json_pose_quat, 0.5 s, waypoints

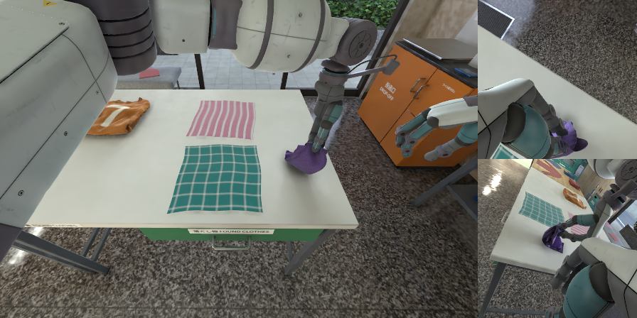R 572 -457 937, 0 0 -100, 38 93 0, 31, tips 21 32 153, 30 83 155, 6 84 154. L 625 -220 906, -64 29 -71, -64 29 71, 0, tips 21 -47 154, 32 -65 156, 6 -63 153. Base. Head 0 48. Camera 245 0 1271, 67 0 -74, 0 -100 0
{"right": {"position": [0.572, -0.457, 0.937], "rotation": [0.002, 0.191, 0.982, 0.001], "gripper": 0.031, "thumb": [0.021, 0.032, 0.153], "index": [0.030, 0.083, 0.155], "middle": [0.006, 0.084, 0.154]}, "left": {"position": [0.625, -0.220, 0.906], "rotation": [0.207, 0.501, -0.777, -0.321], "gripper": 0.000, "thumb": [0.021, -0.047, 0.154], "index": [0.032, -0.065, 0.156], "middle": [0.006, -0.063, 0.153]}, "base": [0.000, 0.000, 0.000], "head": [0.003, 0.838]}

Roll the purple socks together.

{"right": {"position": [0.572, -0.458, 0.937], "index": [0.030, 0.084, 0.154]}, "left": {"position": [0.632, -0.219, 0.904], "rotation": [0.212, 0.505, -0.771, -0.326], "thumb": [0.025, -0.082, 0.138], "index": [0.028, -0.040, 0.144], "middle": [0.007, -0.055, 0.148]}}
